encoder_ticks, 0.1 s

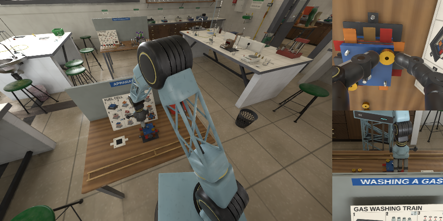R joints -37 35 -1 108 1 37 16, 576 376 894, 1 1 -100, 95 32 1, 23, tips 0 -25 175, 30 111 168, 0 21 178, -30 109 170. Torso joints 492. Camera 20 201 1643, 69 -2 -73, -3 -100 0
1627,2451,2034,3273,2063,2464,2233,23,0,-25,175,30,111,168,0,21,178,-30,109,170,492

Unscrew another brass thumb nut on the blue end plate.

1569,2455,1959,3270,2135,2471,2465,26,0,-26,174,30,112,167,0,23,177,-30,109,169,492
